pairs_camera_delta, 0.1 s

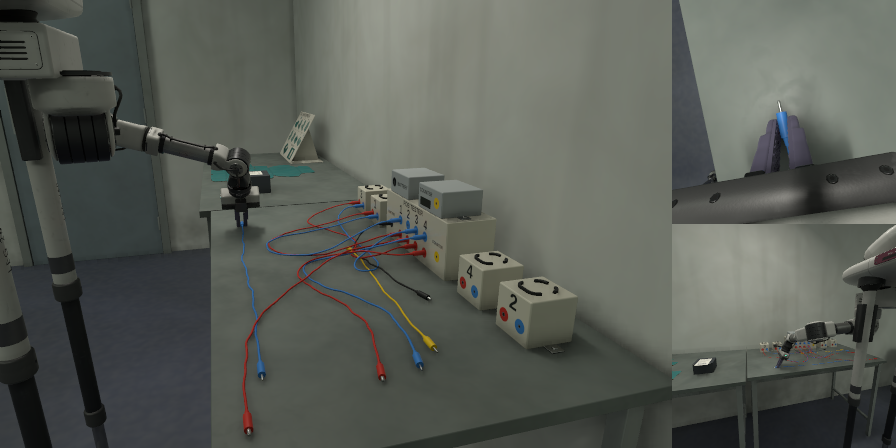R -294 -6 1427, -9 75 66, 97 -8 21, 10. Base. Camera 1239, -1 -96 -29

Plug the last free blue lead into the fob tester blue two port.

position x=+0 y=-4 z=-1 rotation rx=-0.1 ry=-0.1 rz=+0.1 grip=-10
